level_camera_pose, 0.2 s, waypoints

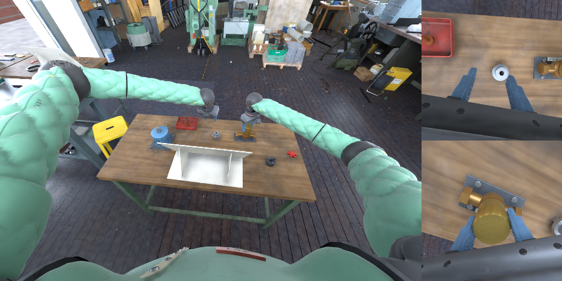R 235 695 701, 0 100 0, -87 0 -50, 52. L -3 621 713, 11 93 34, 96 0 -29, 52. Head -3 49. Camera 1636, 0 76 65, 100 0 0
R559674425500600500413500450052 L499655428511593534596500471052 E500500

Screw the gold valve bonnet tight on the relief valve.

R559674425500600500403500477043
